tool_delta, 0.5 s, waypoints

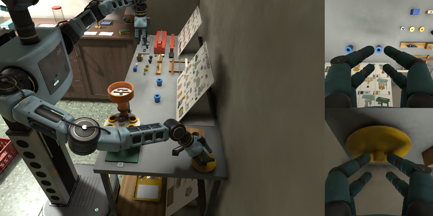R 186 734 567, 64 76 4, -7 0 100, 26, tips 18 -21 132, 19 21 131, -19 21 131, -19 -21 131. L -109 486 1158, 0 100 -1, 7 1 100, 15, tips 19 16 131, 19 -15 131, -19 -15 131, -19 15 131. Base. Camera 1631, 0 64 77, 100 0 0

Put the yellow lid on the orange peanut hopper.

R500500504500500500489t500506500i500495500m500494500r500505500 L500500500500500500500i500499500m500500500r500500500 B500500500
